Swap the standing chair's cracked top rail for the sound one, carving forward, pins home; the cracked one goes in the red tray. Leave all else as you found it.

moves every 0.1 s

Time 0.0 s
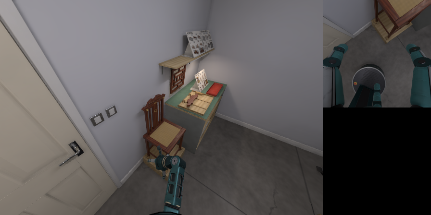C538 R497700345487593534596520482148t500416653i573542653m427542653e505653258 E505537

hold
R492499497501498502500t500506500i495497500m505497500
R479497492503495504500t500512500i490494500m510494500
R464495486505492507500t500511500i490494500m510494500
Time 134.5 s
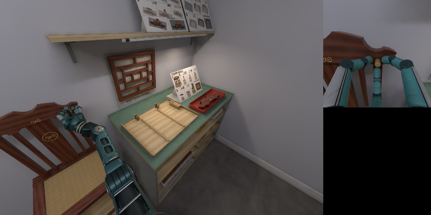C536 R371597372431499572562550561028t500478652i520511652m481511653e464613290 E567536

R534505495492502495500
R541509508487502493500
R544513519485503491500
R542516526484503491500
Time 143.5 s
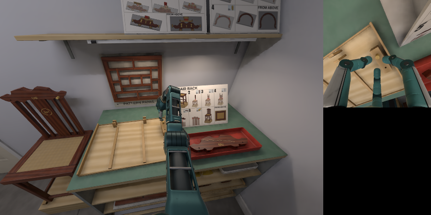C536 R502627396499600505563504422030t500477652i520512652m480512653e513592317 E567536

R499521500
R499518500
R500516500
R500513499
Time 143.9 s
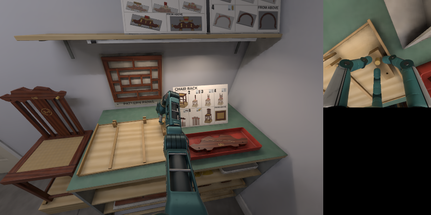C536 R502635396499600504563503422030t500477652i520512652m480512653e512594316 E567536

R500508500
R500503500
hold
Rt500503500i498499500m503498500
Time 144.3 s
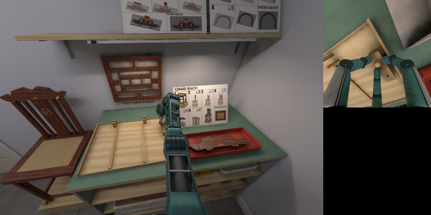C536 R502637396499600504563504422030t500477652i520512652m480512653e512596315 E567536

Rt500505500i496498500m505497500
Rt500505500
Rt500505500i496498500m505497500
Rt500505500i496498500m505497500
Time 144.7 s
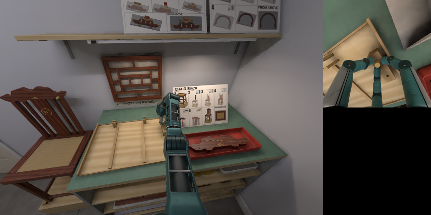C536 R502637396499600504563504422018t500483652i516509652m485508653e512596315 E567536

Rt500505500i496498500m505497499
Rt500505500i496498500m505497499
Rt500505500i496497500m505497500
Rt500503498i495497497m505497497
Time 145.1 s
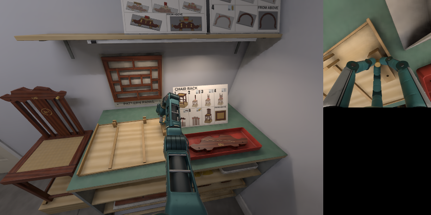C536 R502637396499600504563504422011t500487653i514508653m489507654e512596315 E567536

Rt500509494i488493492m513493491
Rt500515491i481489487m520489486
Rt500515491
hold
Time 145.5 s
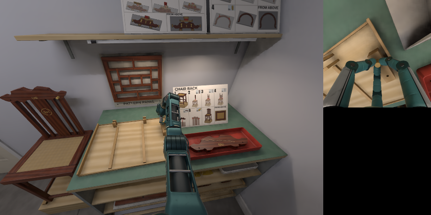C536 R502637396499600504563504422009t500488651i512507652m490506652e512596315 E567536

Rt500514492
Rm519489487
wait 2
R500489500
R500477499
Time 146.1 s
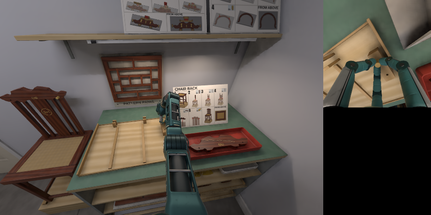C536 R502636396499600504563503422009t500488651i512507652m490506652e512595315 E567536

R497470499502499500500
R492471496505498501500
R478475491509495502500
R465480484513492503500
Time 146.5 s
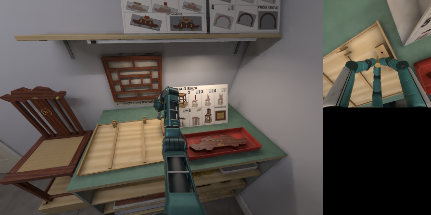C536 R496623393497599514566512426009t500488651i512507652m490506652e511597315 E567536

R455486480515491503500
R451489478515490503500
R449492478516490504500
R449493479516490504500
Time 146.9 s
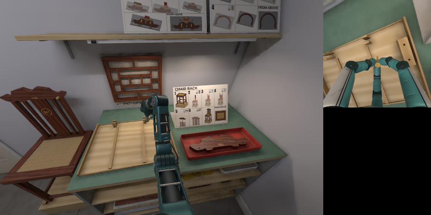C536 R476619385489593535574532441009t500488651i512507652m490506652e503613307 E567536

R449494479516490504500
R449494479516490503500
R449495478515490504500
R449495478515490504500
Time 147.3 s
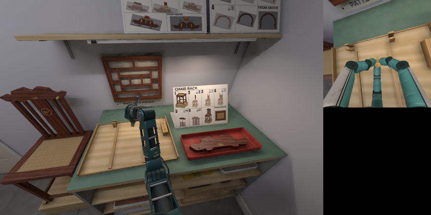C536 R454616377478582553579547461009t500488651i512507652m490506652e494624298 E567536

R450495479516491504500
R453495481515491504500
R462495484512492503500
R473495489509494502500
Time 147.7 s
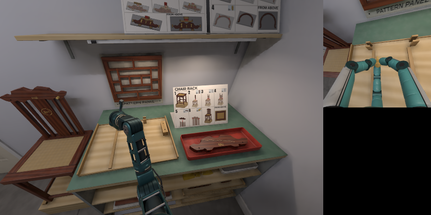C536 R436613370468569565581556480009t500488651i512507652m490506652e488631289 E567536

R486497494505497501500
hold
hold
R500500500
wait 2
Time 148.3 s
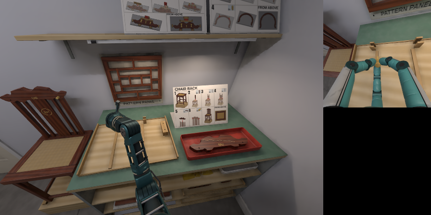C536 R434613369466567566581557483009t500488651i512507652m490506652e486632287 E567536

hold
R499500500 B499500499
B495500497
B490500495
R499499499 B484500491
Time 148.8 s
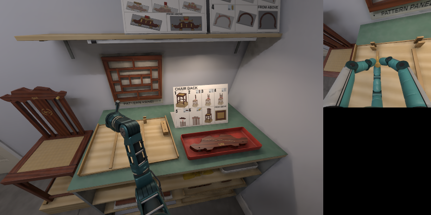C536 R433613369466567566581557483009t500488651i512507652m490506652e485632286 E567536

B478500488
B472500485
B467501482
B462501479
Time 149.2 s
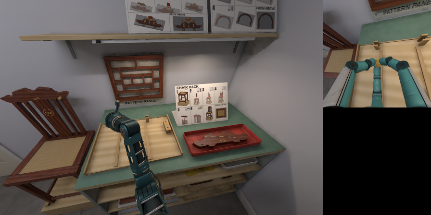C536 R433613369466567566581557483009t500488651i512507652m490506652e486632287 E567536

R500500500 B457501478
B452501477
B447502475
B443502473
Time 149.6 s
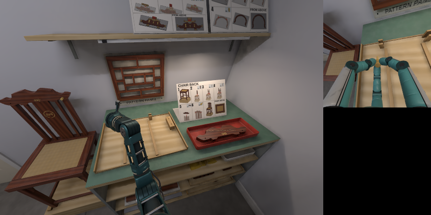C536 R433613369466567566581557483009t500488651i512507652m490506652e486632287 E567536

B440502473
R500500500 B436502472
B433502470
B430503469
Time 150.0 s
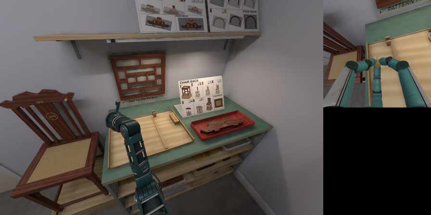C536 R434613369466567566581557483009t500488651i512507652m490506652e486632287 E567536

B428503468
B425503468
B424503468
B423503467
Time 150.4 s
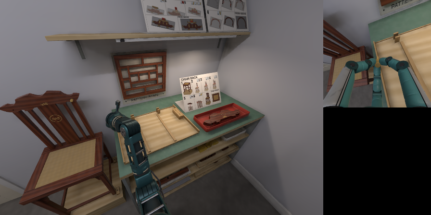C536 R434613369466567566581557483009t500488651i512507652m490506652e486632287 E567536

B422503467
B422503467
B422503467
B422503467
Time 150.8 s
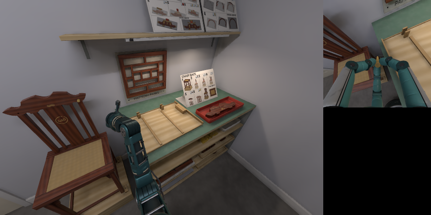C536 R434613369466567566581557483009t500488651i512507652m490506652e486632287 E567536

B423503467
B425502468
B427502469
B429502468
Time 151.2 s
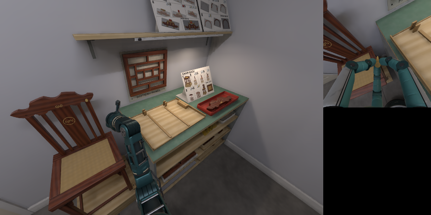C536 R434613369466567566581557483009t500488651i512507652m490506652e486632287 E567536

B431502468
B434502471
B437502473
B441502474
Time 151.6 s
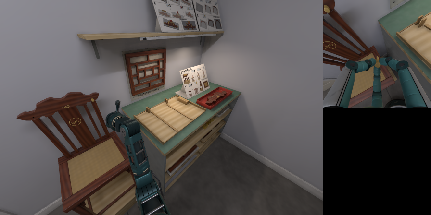C536 R434613369466567566581557483009t500488651i512507652m490506652e486632287 E567536

Rt500514493i481489488 B445502477
B450501479
B454501481
B459501482
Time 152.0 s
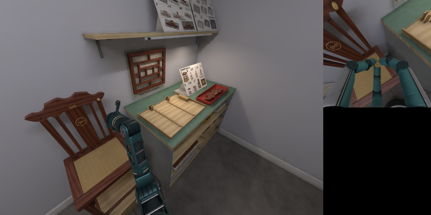C536 R434613369466567566581557483009t500488652i512507652m490506652e486632287 E567536

R500500500 B464501483
B469501487
B475501490
B480501493
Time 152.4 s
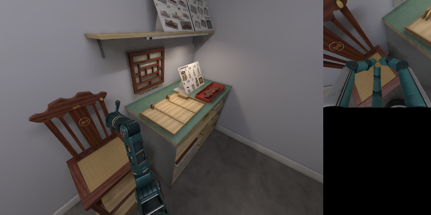C536 R434613369467567566581557483009t500488652i512507652m490506652e486632287 E567536

B486501495
B492501496
hold
hold
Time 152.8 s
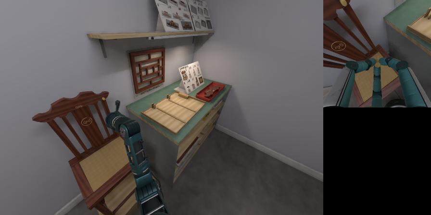C536 R434613369467567566581557483009t500488652i512507652m490506652e486632287 E567536

R490497496504498501500 B500500500
R476495491508495502500
R463493485512493502500
R457491482514492503500
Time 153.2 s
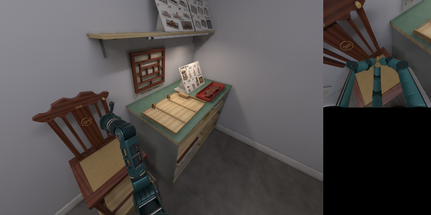C536 R425611366461560570580560494009t500488652i512507652m490506652e484634284 E567536

R455490480515491504500
R455489480516490504500
R454490480516490503500
R453490479516490504500
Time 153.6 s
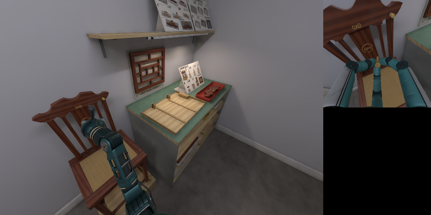C536 R405606358449541576577562518009t500488652i512507652m490506652e478636277 E567536

R453490479516491504500
R453489480516491504500
R453489481516490504500
R453490483516490504500
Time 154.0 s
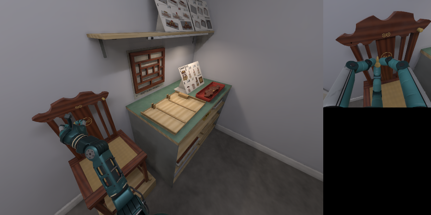C536 R385601350437521575569559541009t500488652i512507652m490506652e472635274 E567536

R454491487515491503500
R456491491515491503500
R464494497512492502500
R475496502508495502500
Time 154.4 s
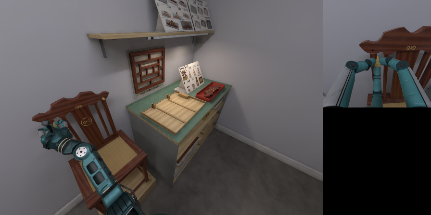C536 R367597346428504569561552560009t500488652i512507652m490506652e465629275 E567536

R487497503505497501500
hold
R500499500
hold
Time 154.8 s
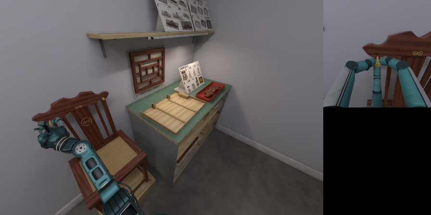C536 R364597346426500568559550564009t500488652i512507652m490506652e463626277 E567536

hold
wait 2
R495499504500500502500
R490499507501499502500
R490500507
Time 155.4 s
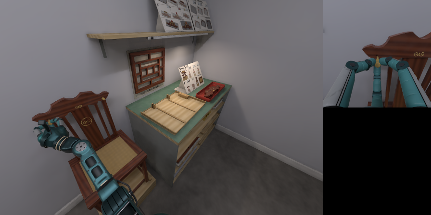C536 R361596348426499567558550564009t500488652i512507652m490506652e462624278 E567536

R494501505
R496502503
R497501502500500501500
R496500503
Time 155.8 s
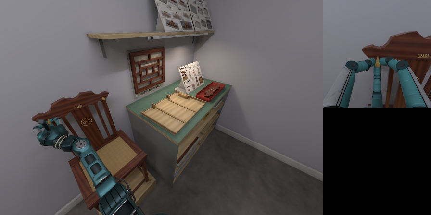C536 R359597349426498567557550565009t500488652i512507652m490506652e460622279 E567536

R496500503
R497499502
R499500501
hold
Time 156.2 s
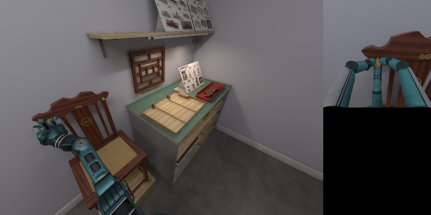C536 R358597350426498567557550565009t500488652i512507652m490506652e459620280 E567536

hold
hold
R496500504
R491500508
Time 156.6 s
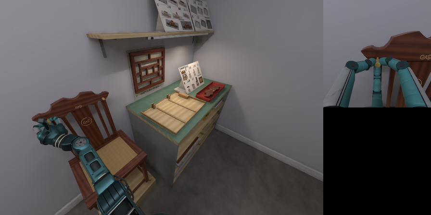C536 R357597352426498567557550565009t500488652i512507652m490506652e459619281 E567536

R489500510
R490500509
R494500506
hold
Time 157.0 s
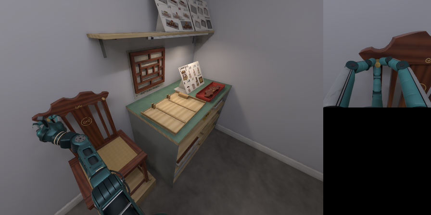C536 R354597355426498567557551565009t500488652i512507652m490506652e456613283 E567536

hold
hold
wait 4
R500500499t500511494i486492491m514491491
Rt500504498i495497497m505497497
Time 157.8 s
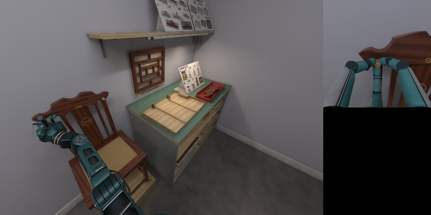C536 R354597354426498567557550565009t500488652i513507652m490506652e456613283 E567536

Rt500499500i501500500m499500500
Rt500499500
Rt500498500i501501500m499501500
Rt500498500i502501500m498501500
Rt500494500i504503500m495503500
Rm495503500
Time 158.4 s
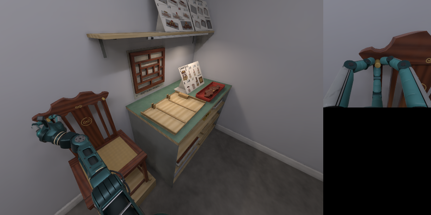C536 R354597354426498567557550565015t500485652i515509652m487507652e456613283 E567536

hold
Ri501500500
R502500499t500497500i502501500m497502500
R508500493t500491500i507504500m492505500
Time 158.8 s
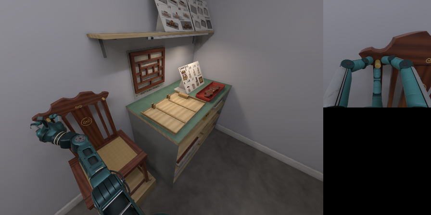C536 R354597354426498567557551565025t500479652i518511652m482510652e456613283 E567536

R517499485t500486500i511507500m488507500
R526497477t500485500i513508500m487508500
R532494472
R536491469
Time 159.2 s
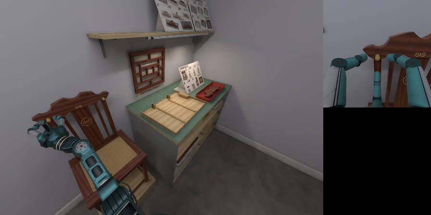C536 R364596346426498567557550565056t500463652i531518652m469518652e463626277 E567536

R537488468
R537488469
R534488471
R528490476
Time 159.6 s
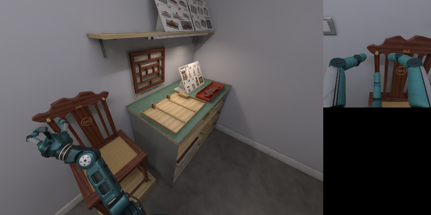C536 R379591333426498567557551565060t500462652i533519652m467519652e472638269 E567536

R519493483
R510497491
hold
hold
